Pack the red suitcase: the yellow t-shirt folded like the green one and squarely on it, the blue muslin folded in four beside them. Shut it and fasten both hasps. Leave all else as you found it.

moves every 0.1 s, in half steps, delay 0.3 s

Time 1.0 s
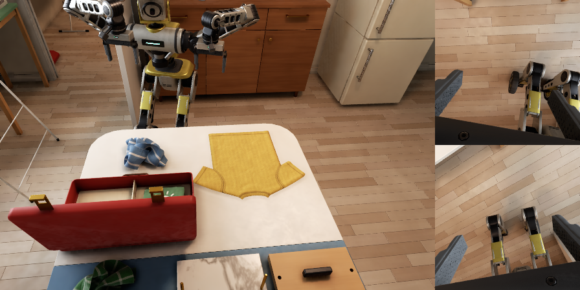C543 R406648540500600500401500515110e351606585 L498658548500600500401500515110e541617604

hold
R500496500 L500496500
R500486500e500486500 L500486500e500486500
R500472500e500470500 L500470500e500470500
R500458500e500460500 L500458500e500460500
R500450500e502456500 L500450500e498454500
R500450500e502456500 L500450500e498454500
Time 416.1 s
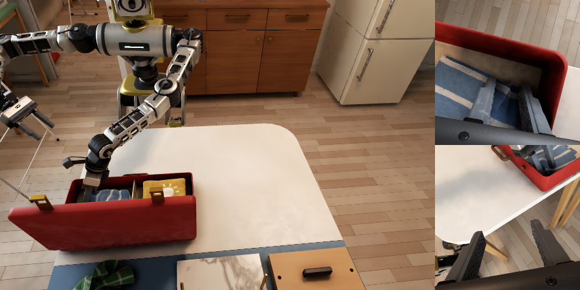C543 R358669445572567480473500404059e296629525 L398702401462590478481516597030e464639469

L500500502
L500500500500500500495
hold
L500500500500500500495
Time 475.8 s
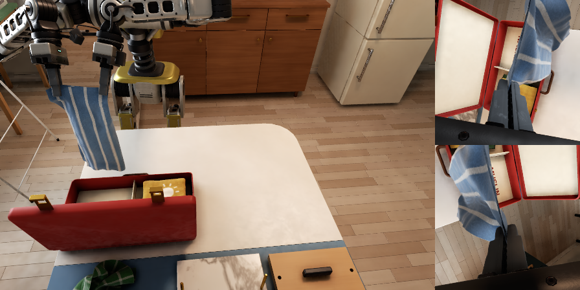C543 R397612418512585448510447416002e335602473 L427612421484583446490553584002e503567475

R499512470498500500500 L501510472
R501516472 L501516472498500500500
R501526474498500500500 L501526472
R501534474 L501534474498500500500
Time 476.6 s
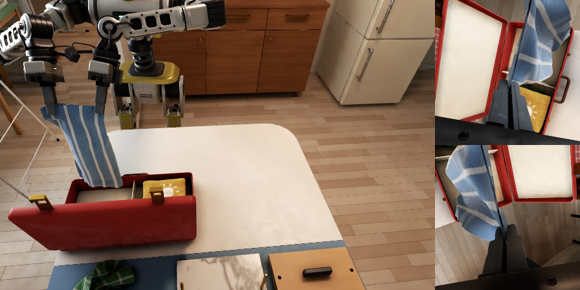C543 R397620405512583446510445417002e338606472 L427620408485581444490555583002e500573471

R502540486496500500500 L502542486496500500500
R503536476494500500500 L503536478494500500500
R503530468494500498500 L505530468494500498500e488514494
R503526462494500498500 L505526460494500500500e486512494
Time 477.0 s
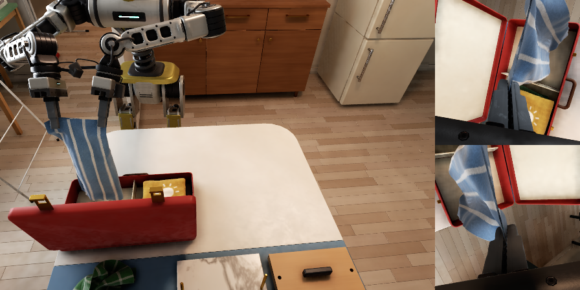C543 R398630402512582444510443419002e338612474 L427630406485580441490558581002e500578470

R503522458492500500500 L505522458492500500500
R505520456492500500500 L505520458492500500500
R505520458492500500500 L505520458492500498500
R503522460492500498500 L505522458492500498500
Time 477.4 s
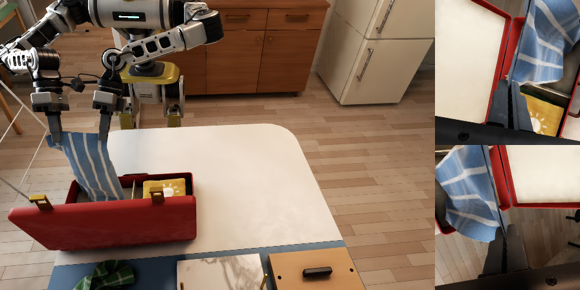C543 R398636395513579440510439421002e340614473 L428636399485577438491561579002e497582469

R503524462492500498500 L505524462494500500500
R505524462492500500500 L505524464494500500500
R505524464494500500500 L505526464494500500500
R503526466494500500500 L503526464494500500500
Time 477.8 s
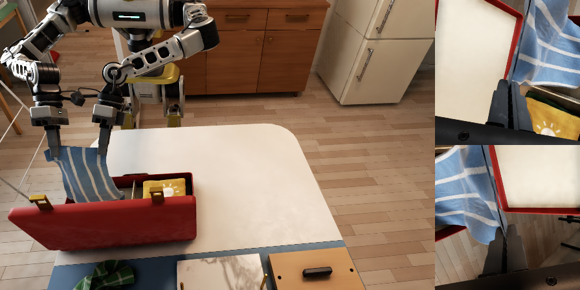C543 R399641386513576436509435425002e344616472 L429641390486574434491565575002e494587467

R503528468494500500500 L503528466494500500500
R503528468494500498500 L505528468494500500500
R503528470494500498500 L505528470494500500500
R503528472494502500500 L503528472494500498500
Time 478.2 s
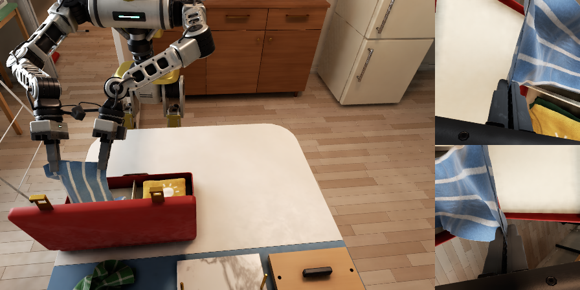C543 R400646378513573433509431428002e349618471 L430646382486571431491568572002e490592466

R503528474496502500500 L503526474494500498500
R503528476496500500500 L505528476496500500500
R503528478496500500500 L503528478496500500500
R503528482496500500500 L503528482496500500500
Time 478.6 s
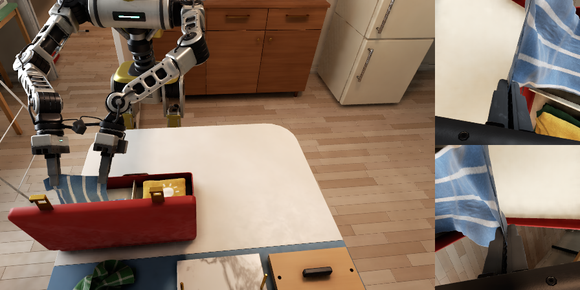C543 R401653372514570430508429430002e355619470 L431653375486568428492571570002e485598466

R503528484 L502528486
R500528488498500500500 L502528486498500500500
R500526490 L500528488
R500526490498500500500 L500526492498500500500
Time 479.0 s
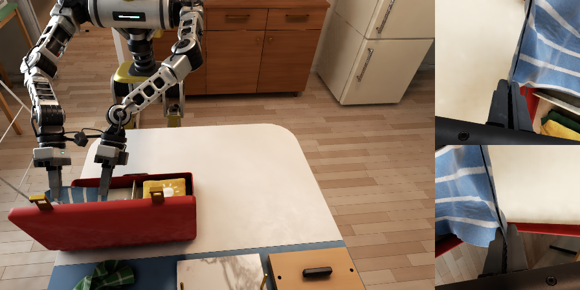C543 R402659367514568428509427432002e360620470 L431659371486566426492573568002e481603466

R502526492 L500524494
R500524496498500500500 L502522494498500500500
R500514498 L500514496
hold
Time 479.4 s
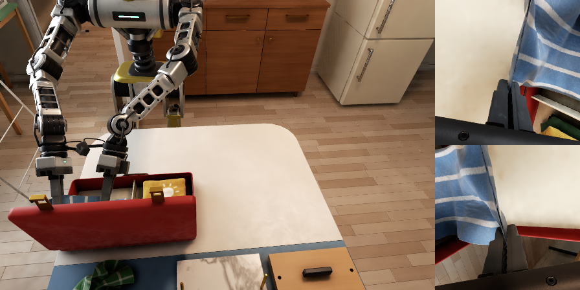C543 R402665365514567427508426433002e364621470 L432665368486566426492574567002e477608467

hold
hold
hold
hold
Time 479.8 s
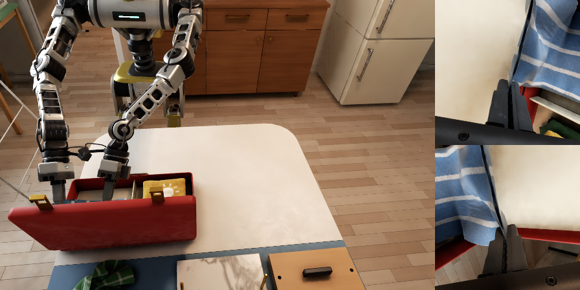C543 R402667364514567427508426434002e365622470 L432667368486565425492574566002e475609467

R500504506500500498500 L502504506
R500508512 L502508514502500500500e512490496
R499510516502500500500 L501510518504500500500
R499510518504502500500 L501510518
R499512520504500500500 L501512520504500500500
R499514520504500500500 L499512520504500500500
